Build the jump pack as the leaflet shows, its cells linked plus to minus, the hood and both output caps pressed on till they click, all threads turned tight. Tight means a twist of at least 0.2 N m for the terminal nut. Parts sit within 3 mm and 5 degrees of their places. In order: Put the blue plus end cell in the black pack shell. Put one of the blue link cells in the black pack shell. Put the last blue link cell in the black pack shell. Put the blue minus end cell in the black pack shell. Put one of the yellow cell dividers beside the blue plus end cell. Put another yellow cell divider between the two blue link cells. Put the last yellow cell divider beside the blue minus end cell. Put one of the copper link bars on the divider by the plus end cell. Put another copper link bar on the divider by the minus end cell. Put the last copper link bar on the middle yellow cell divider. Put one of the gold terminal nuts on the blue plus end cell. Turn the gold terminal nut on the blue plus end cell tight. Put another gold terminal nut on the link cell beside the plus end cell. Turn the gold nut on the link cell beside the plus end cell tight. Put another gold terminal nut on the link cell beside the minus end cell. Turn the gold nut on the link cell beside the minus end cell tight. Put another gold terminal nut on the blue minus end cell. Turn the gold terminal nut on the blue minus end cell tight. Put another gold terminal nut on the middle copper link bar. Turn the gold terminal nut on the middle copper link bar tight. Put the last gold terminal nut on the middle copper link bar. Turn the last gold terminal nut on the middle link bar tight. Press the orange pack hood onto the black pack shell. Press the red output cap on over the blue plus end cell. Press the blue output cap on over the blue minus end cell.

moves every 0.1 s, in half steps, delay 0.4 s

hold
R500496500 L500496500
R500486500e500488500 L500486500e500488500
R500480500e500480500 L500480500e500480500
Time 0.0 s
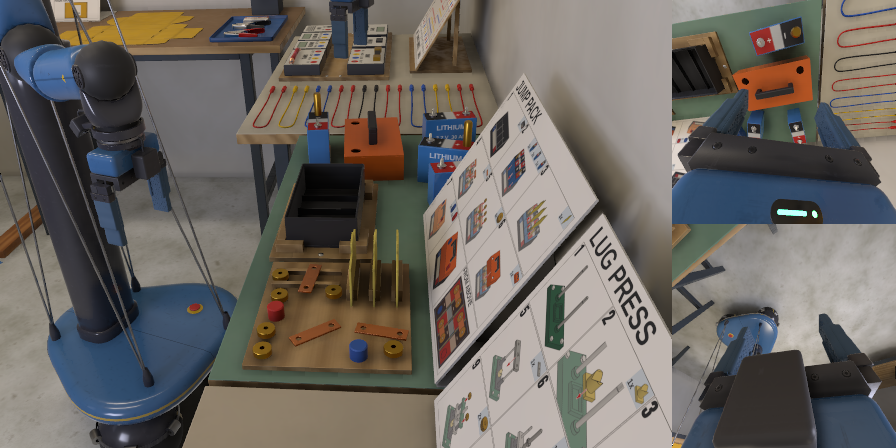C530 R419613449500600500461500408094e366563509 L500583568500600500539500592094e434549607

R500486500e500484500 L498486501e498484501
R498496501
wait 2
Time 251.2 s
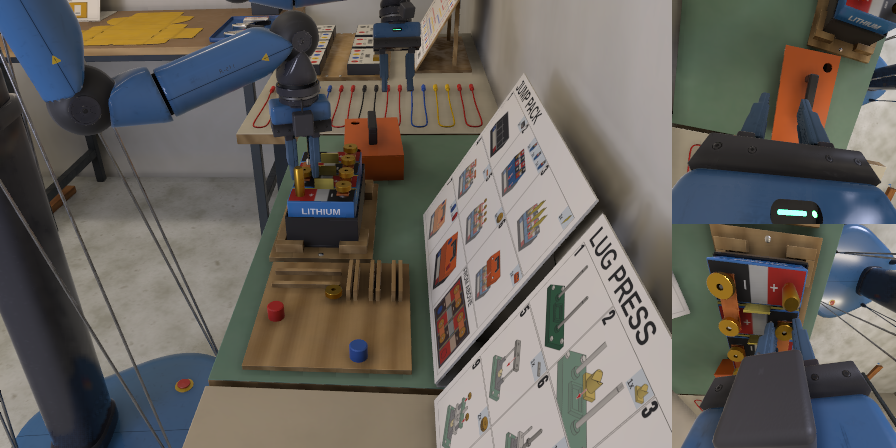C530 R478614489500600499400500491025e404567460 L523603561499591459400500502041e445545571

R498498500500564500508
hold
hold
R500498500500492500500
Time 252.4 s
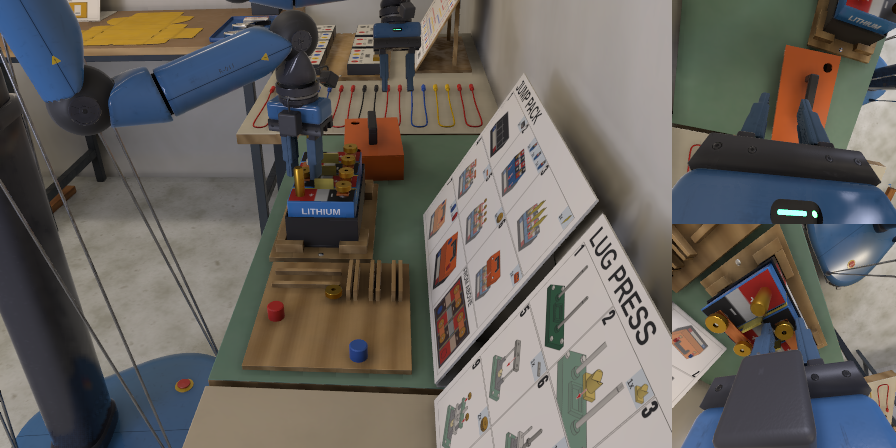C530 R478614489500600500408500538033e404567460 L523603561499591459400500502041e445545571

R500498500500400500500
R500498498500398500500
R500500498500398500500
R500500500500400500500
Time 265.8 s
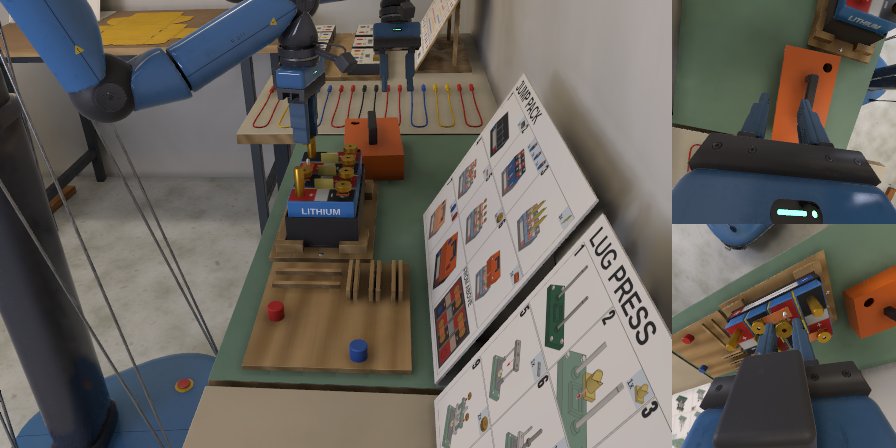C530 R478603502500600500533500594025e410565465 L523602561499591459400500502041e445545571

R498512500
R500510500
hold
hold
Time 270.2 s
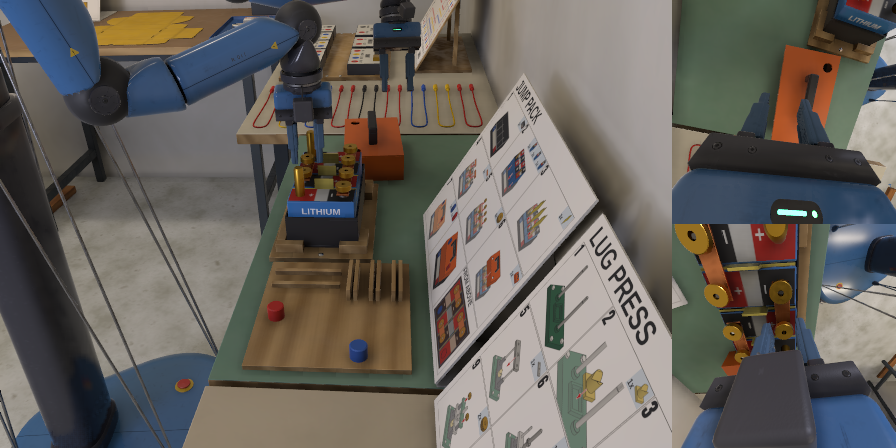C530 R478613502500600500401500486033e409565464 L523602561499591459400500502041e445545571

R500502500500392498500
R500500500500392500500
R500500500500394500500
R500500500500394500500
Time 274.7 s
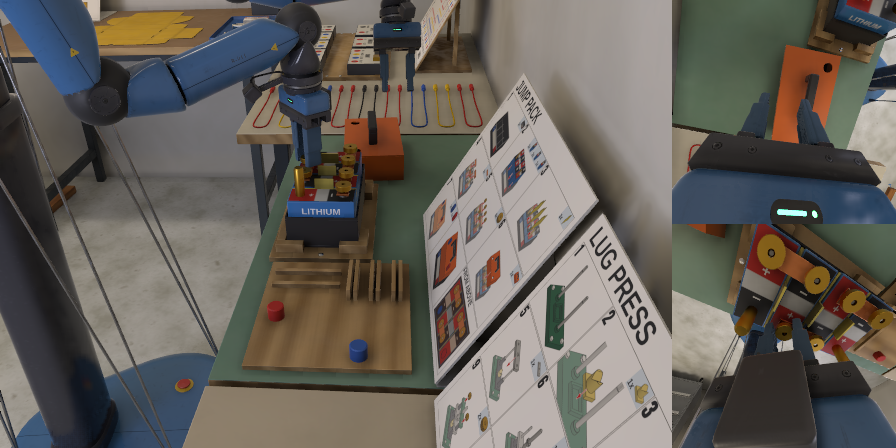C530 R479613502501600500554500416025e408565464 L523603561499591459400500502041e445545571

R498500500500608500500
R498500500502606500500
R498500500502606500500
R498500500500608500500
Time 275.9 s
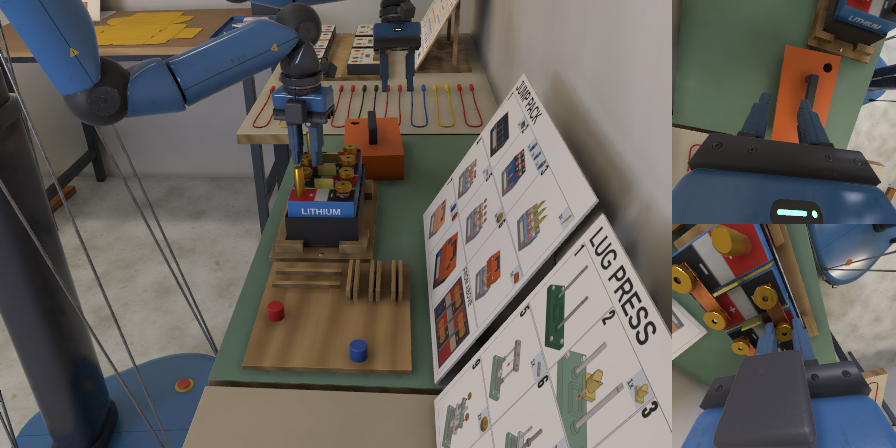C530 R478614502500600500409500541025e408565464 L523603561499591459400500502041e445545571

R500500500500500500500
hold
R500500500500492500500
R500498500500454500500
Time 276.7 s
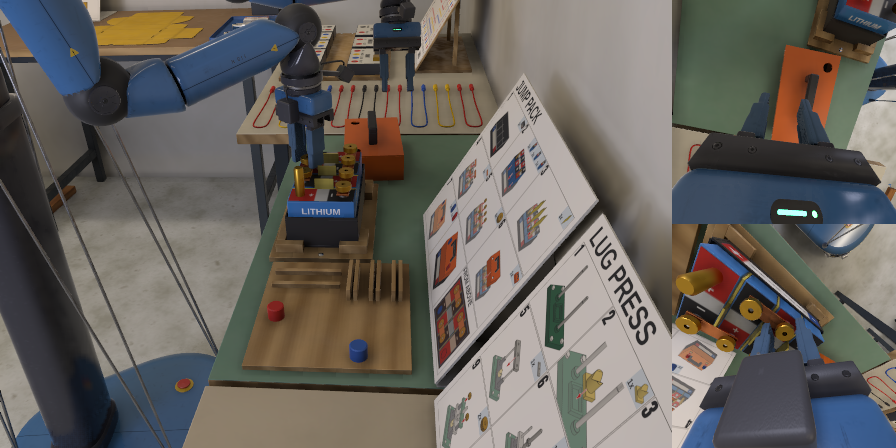C530 R478614502500600500425500566033e408565464 L523603561499591459400500502041e445545571

R498500500500392500500
R500500500500392500500
R500498500500394500500
R500498500500394500500
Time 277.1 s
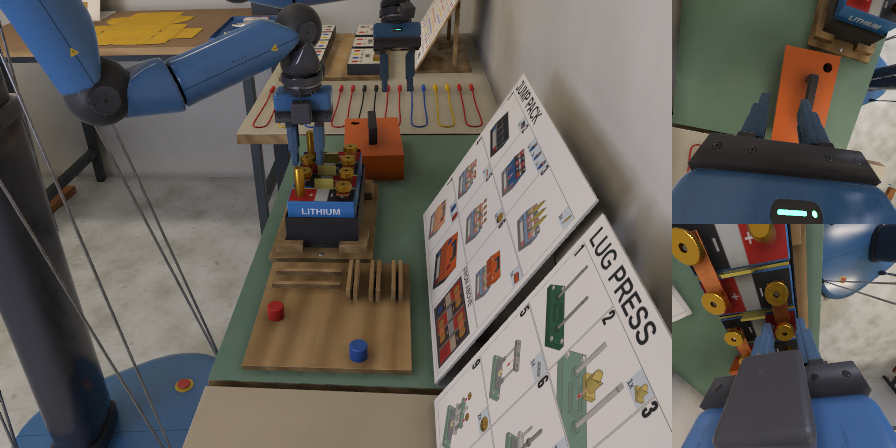C530 R478614502500600500400500496033e409565464 L523603561499591459400500502041e445545571

R500500500500394500500
R500500500500394500500
R500500500500392500500
R498498500500392500500
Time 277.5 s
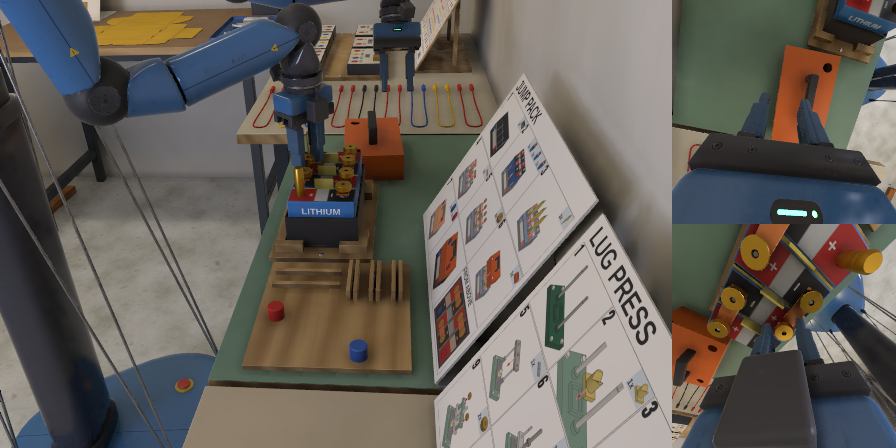C530 R478614502500600500435500424033e409565464 L523602561499591459400500502041e445545571

R498498500500394500500
R500500500500394500500
R500500500500394498500
R500500498500392498500
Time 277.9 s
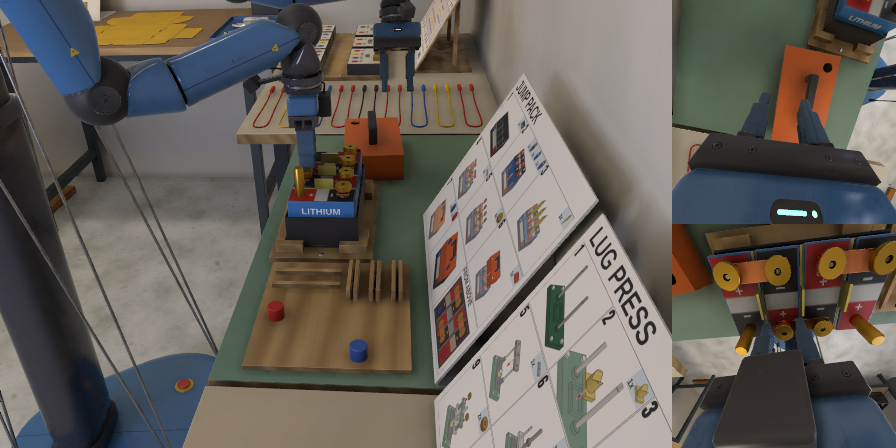C530 R478614502500600500510500401033e409565464 L523603561499591459400500502041e445545571

R498500498500392500500
R500500500500394500500
R500498500500394500500
R500498500500394500500
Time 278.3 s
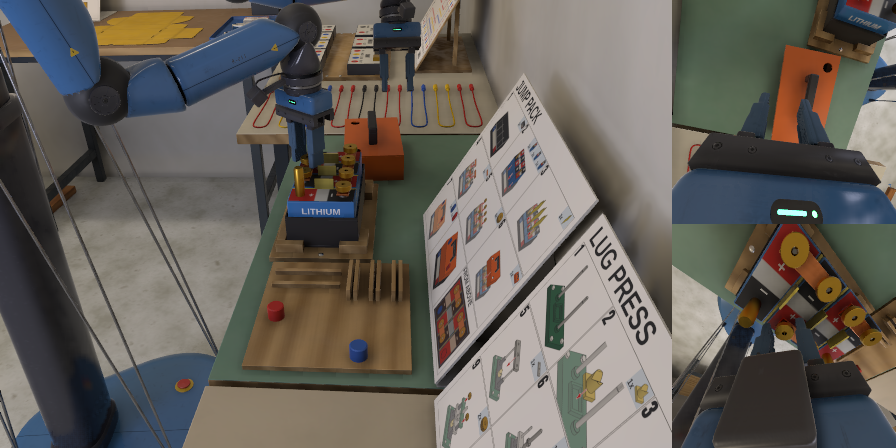C530 R478614502500600500579500439033e409565464 L523603561499591459400500502041e445545571

R500500500500394498500
R500500500500392498500
R498500500500392500500
R500498500500394500500
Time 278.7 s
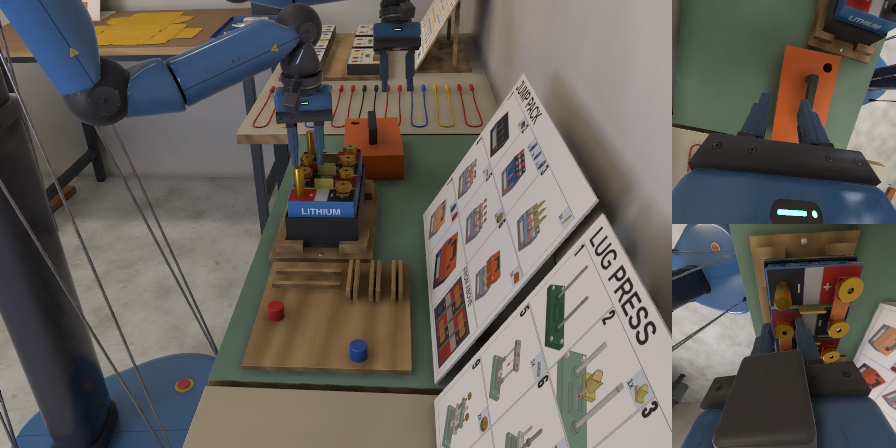C530 R478614502500600500599500515033e409565464 L523602561499591459400500502041e445545571

R500500500500394500500
R500500500500392500500
R500500500500400500480
R500498500500436498500
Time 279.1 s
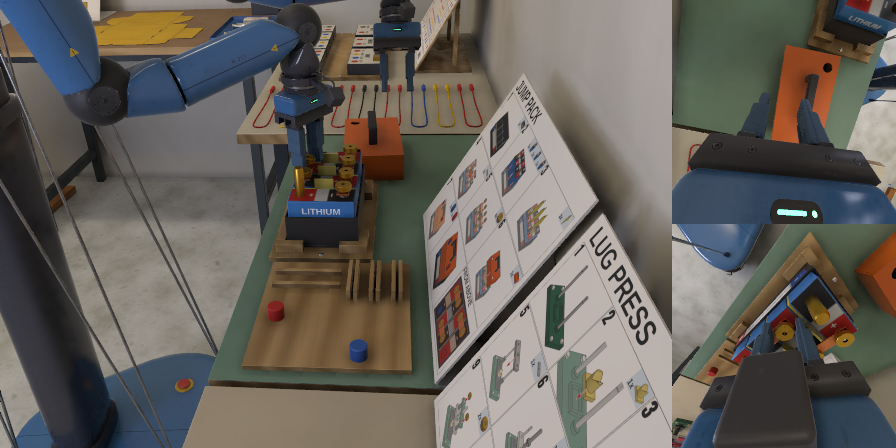C530 R478614502500600500557500582033e409565464 L523602561499591459400500502041e445545571

R498498500500472498500
R498500500500492500500
hold
hold
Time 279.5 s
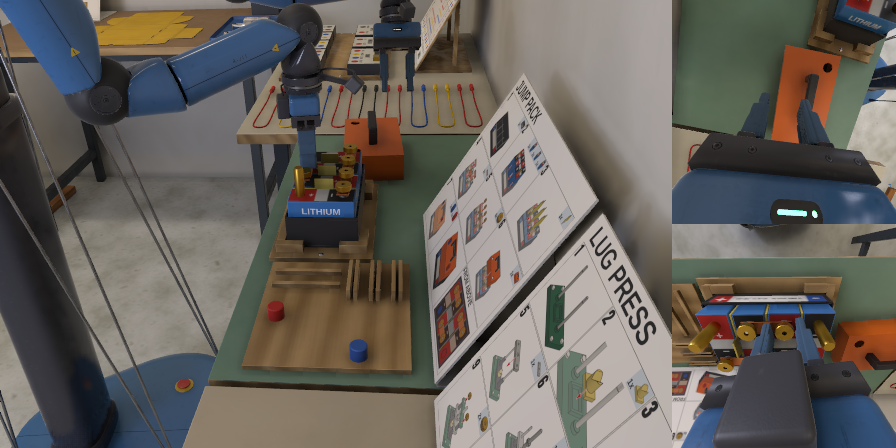C530 R479614502500600500486500599033e409565464 L523603561499591459400500502041e445545571

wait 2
R498500498500546500500
R498500498500590500500
R498500498500606500500
R498500500500608500500
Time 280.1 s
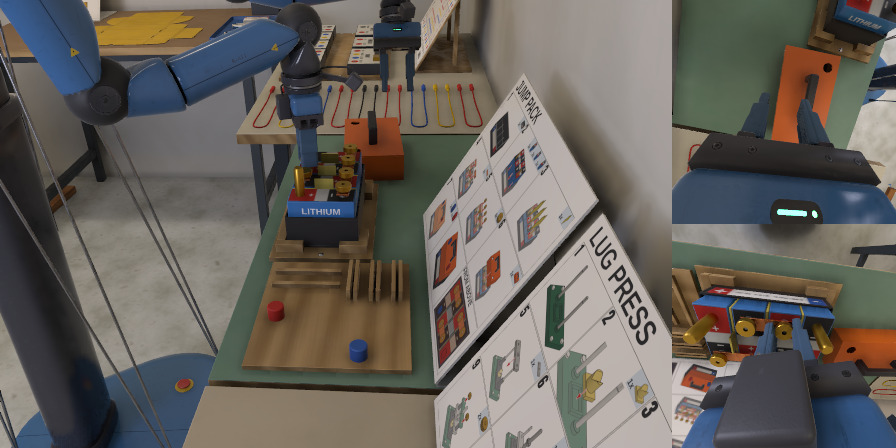C530 R479614502500600500479500598025e409565464 L523603561499591459400500502041e445545571

R498500500500608502500
R498500500502608502500
R498500500500608500500
R498500500500606500500
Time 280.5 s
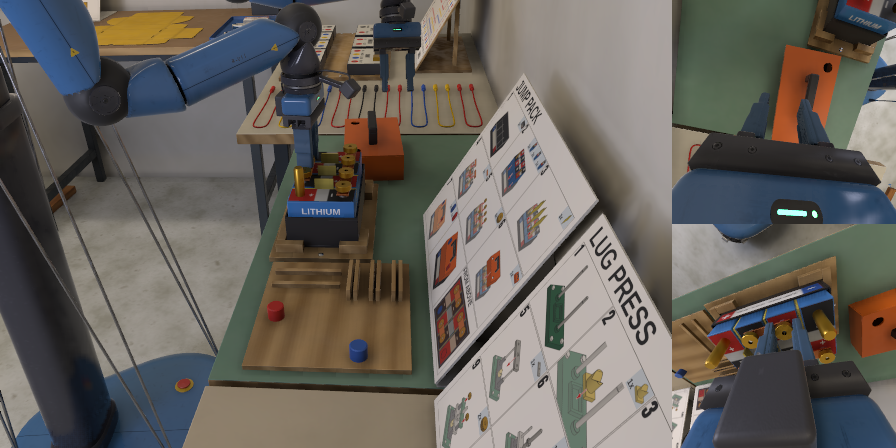C530 R479614502500600500532500595025e408565464 L523603562499591459400500502041e445545571

R498500500500606500500
R498500500500608500500
R500500500500608500500
R500500500500608500500
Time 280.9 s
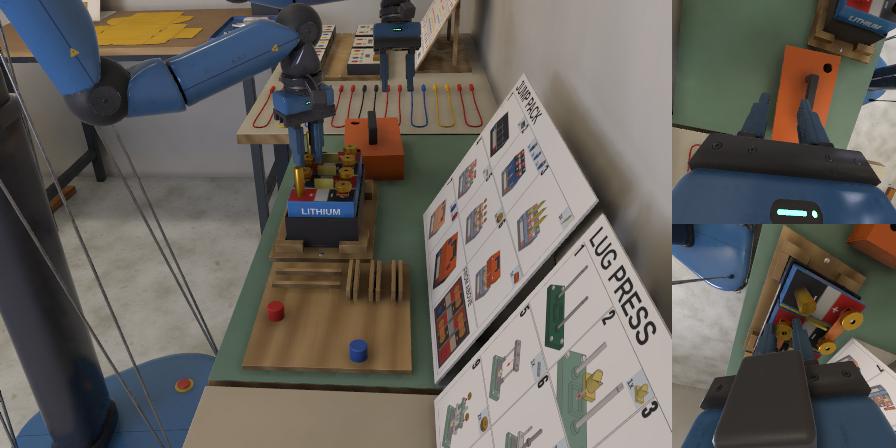C530 R478614502500600500591500541025e409565464 L523603561499591459400500502041e445545571

R500500500500608500500
R500500500500608500500
R500500500500608500500
R500500500502606500500
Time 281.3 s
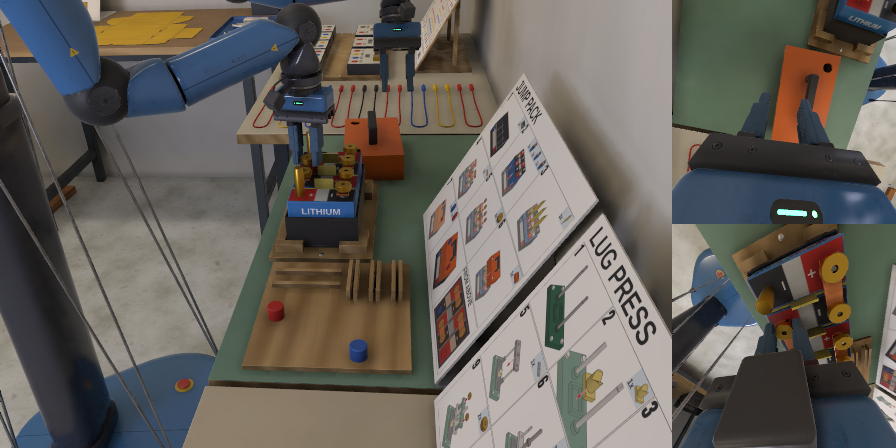C530 R478614502500600500593500462025e409565464 L523603561499591459400500502041e445545571

R500500500502606500500
R500500500500608500500
R500500500500608502500
R500500500500608500500
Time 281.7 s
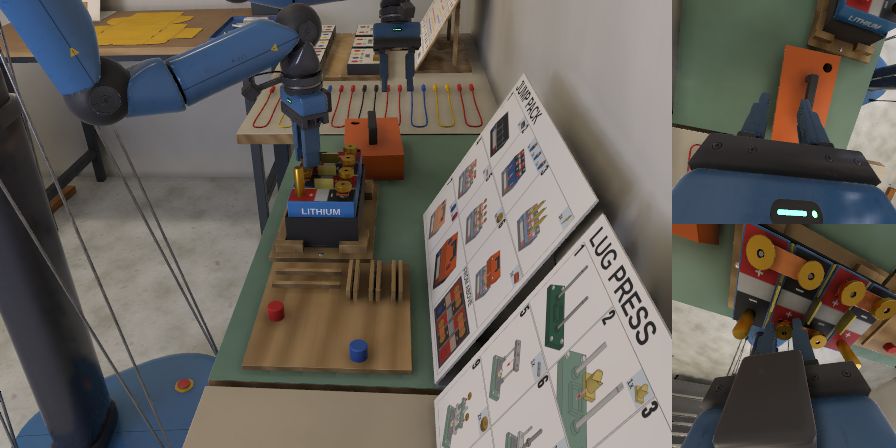C530 R478614502500600500535500406025e409565464 L523602561499591459400500502041e445545571

R500500498500608500500
R500500498500608500500
R500500498500608500500
R500500498500606500500
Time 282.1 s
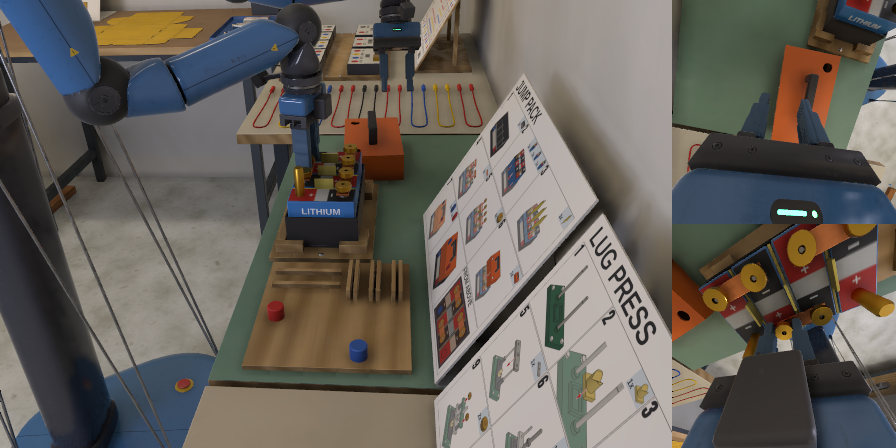C530 R478614502500600500456500410025e409565464 L523602561499591459400500502041e445545571

R500500498500606500500
R500500498500608500500
R500500498500608500500
R500500498500600500510
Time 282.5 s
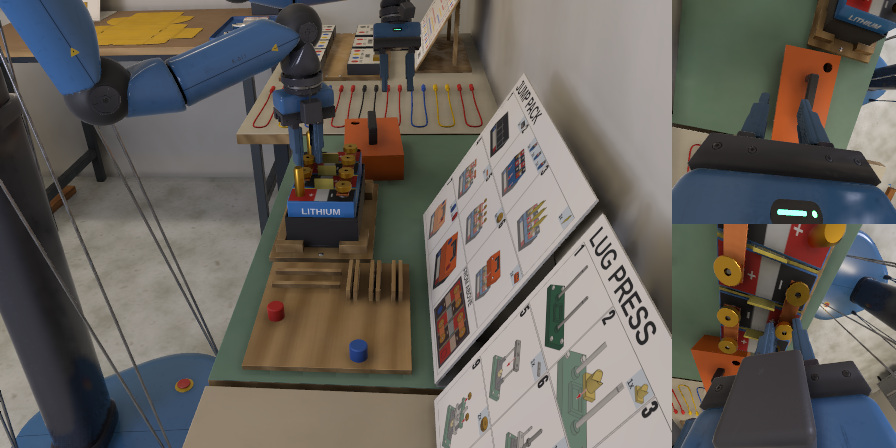C530 R478614502500600500408500461025e409565464 L523603562499591459400500502041e445545571

R498500498500562500508
R498500498500522500500
hold
hold
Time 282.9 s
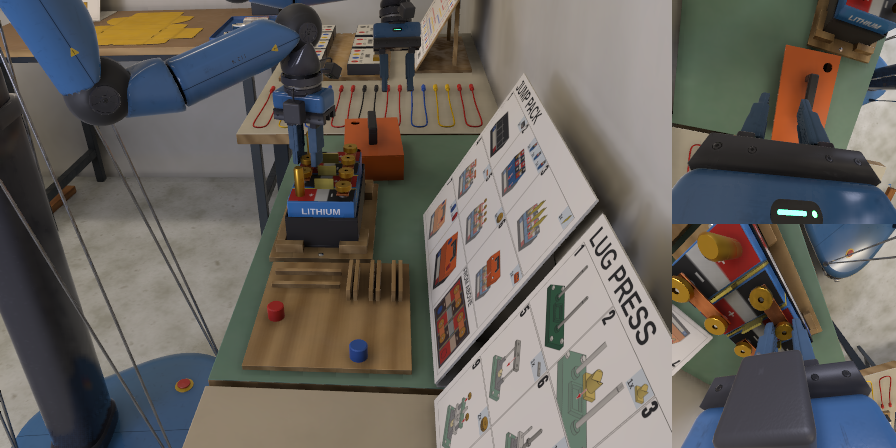C530 R478614502500600500408500540025e409565464 L523603562499591459400500502041e445545571

hold
R500498502500492500500
R500500502500458500500
R500500500500420500500
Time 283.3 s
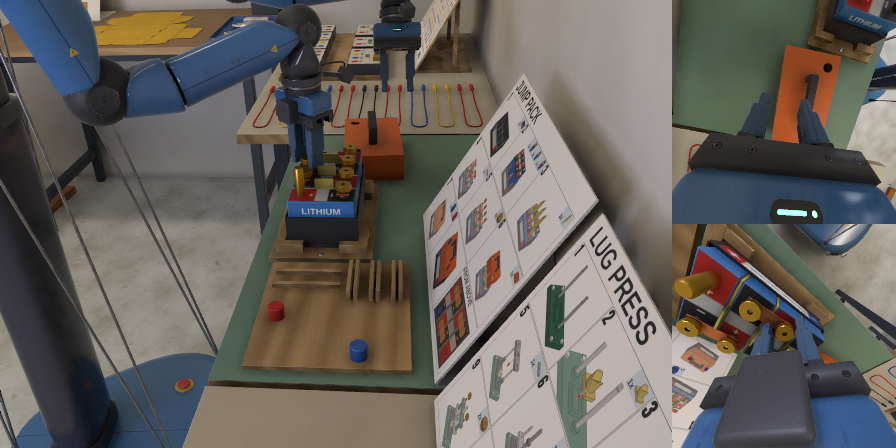C530 R478614502500600500430500572033e408566464 L523603561499591459400500502041e445545571

R500500500500402500500
R500498500500400500500
R500498500500400500500
R500500500500400500500
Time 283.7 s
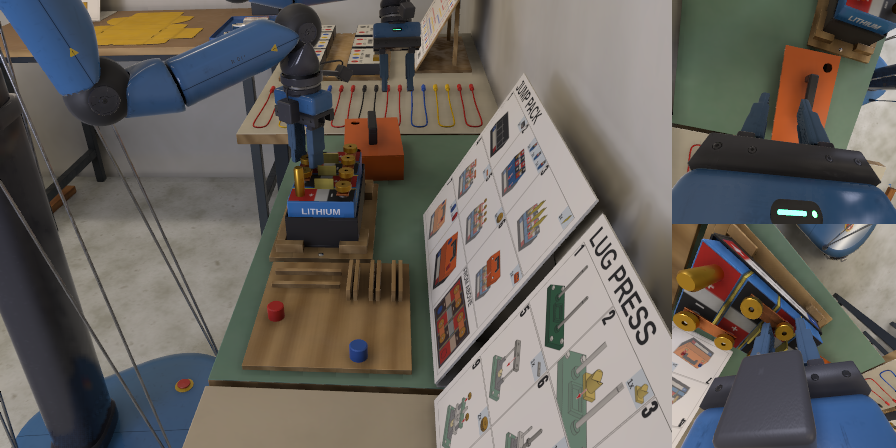C530 R478614502500600500421500561033e408565464 L523602561499591459400500502041e445545571

R500500500500400500500
R500500500500400500500
R498500498500398500500
R498500498500398500500
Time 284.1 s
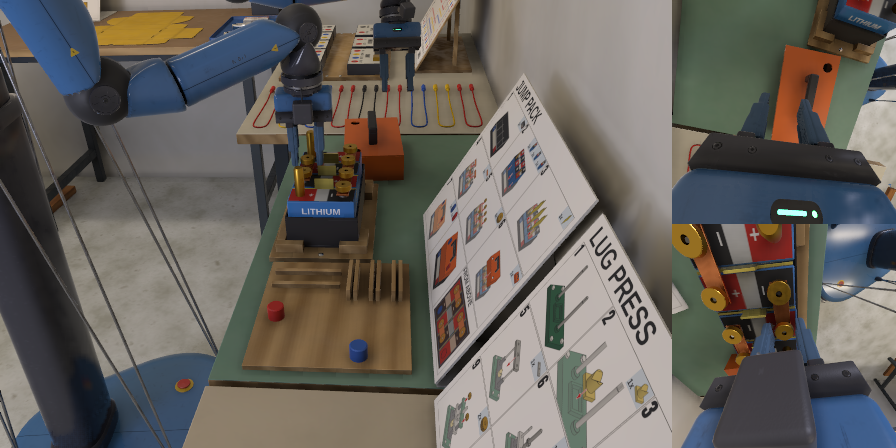C530 R478614502500600500400500491033e409565464 L523602561499591459400500502041e445545571

R500498500500400500500
R500498500500400500500
R500500500500400500500
R500500500500400500500
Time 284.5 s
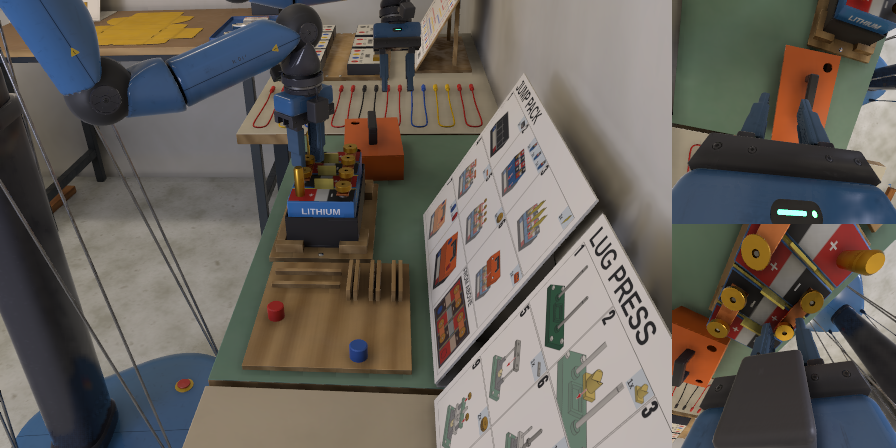C530 R478614502500600500435500424033e409565464 L523603561499591459400500502041e445545571

R500500500500398500500
R500500500500398500500
R498500500500400500500
R498498500500400500500
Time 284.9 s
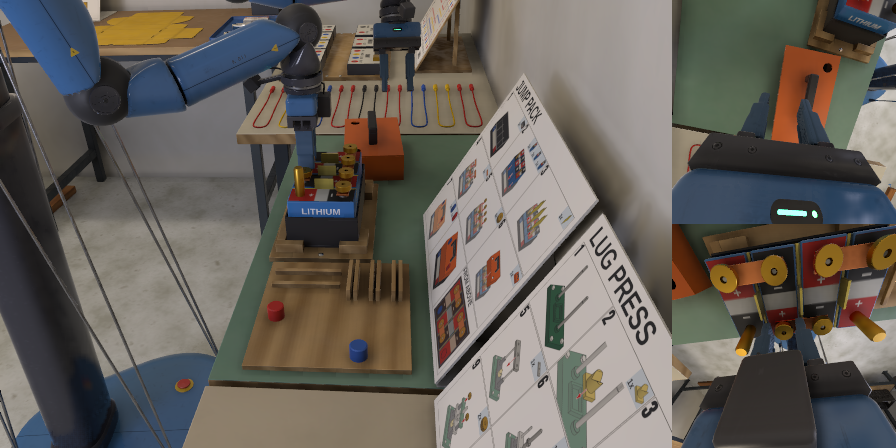C530 R478614502500600500505500400033e409565464 L523602561499591459400500502041e445545571

R500498500500400500500
R500500500500400500500
R500500500500400500500
R500500500502406500480
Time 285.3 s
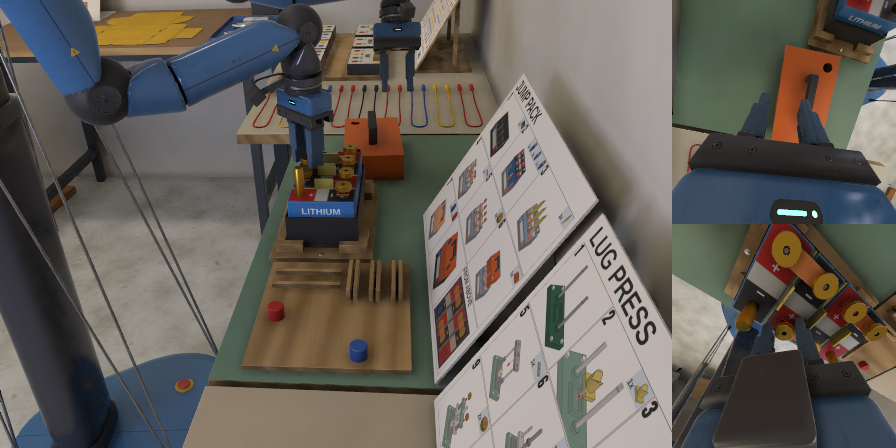C530 R478614502500600500573500432033e409565464 L523603561499591459400500502041e445545571

R500500500502438500500
R498500498500474498500
R498498498500492498500
R500498500500498500500
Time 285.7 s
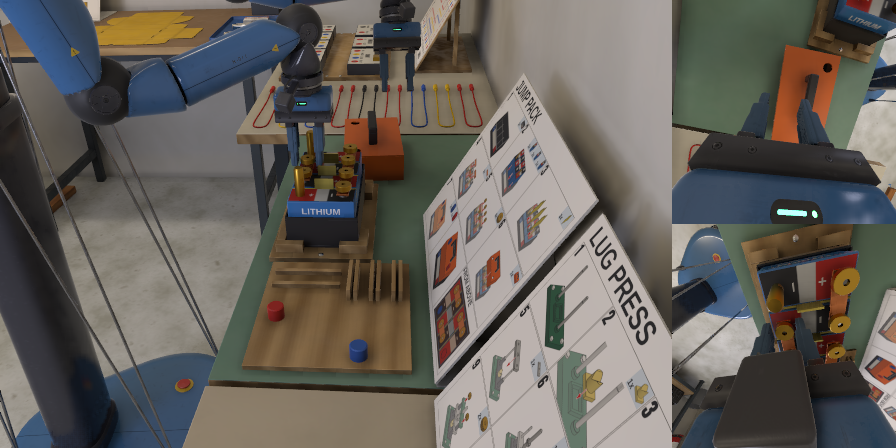C530 R478614502500600500600500502033e409565465 L523603561499591459400500502041e445545571

hold
hold
hold
hold
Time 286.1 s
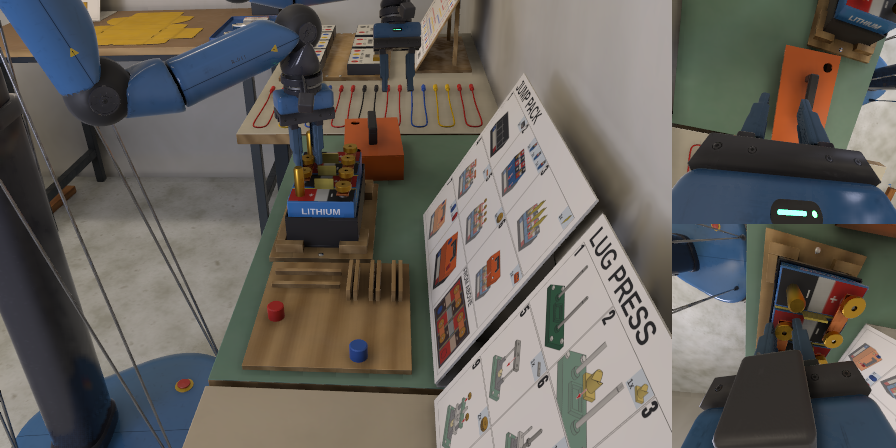C530 R478614502500600500595500531025e408566464 L523603561499591459400500502041e445545571

hold
hold
hold
R498496498
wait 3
R498496498500546500500
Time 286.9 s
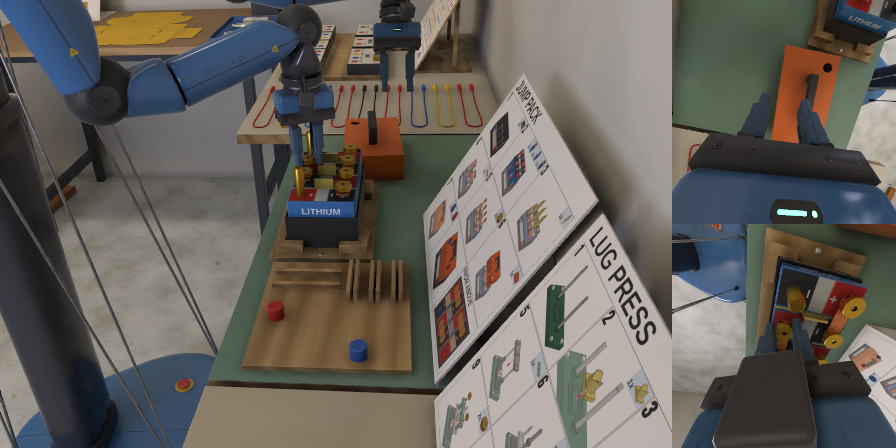C530 R478614502500600500595500530025e409565464 L523603561499591459400500502041e445545571

R500498500500590500500
R500496500500606500500
R498496498500608500500
R498496498500608500500
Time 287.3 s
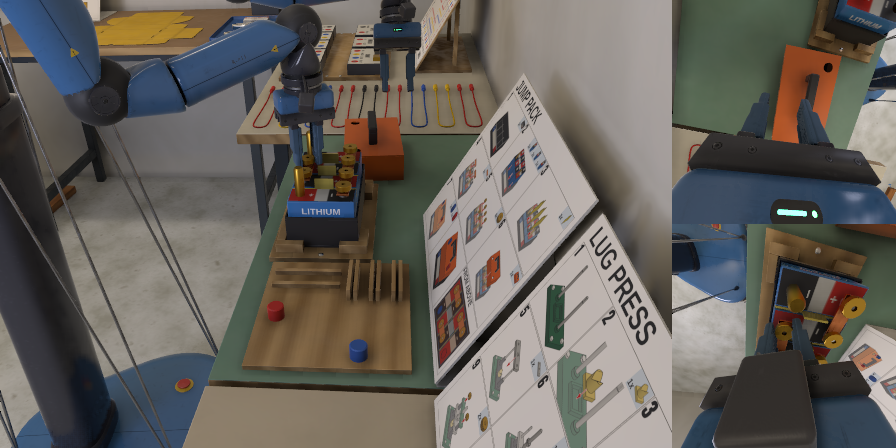C530 R478614502500600500595500530025e408566464 L523603562499591459400500502041e445545571

R498496498500608502500
R498498498500608502500
R500498498500606500500
R500498498500606500500
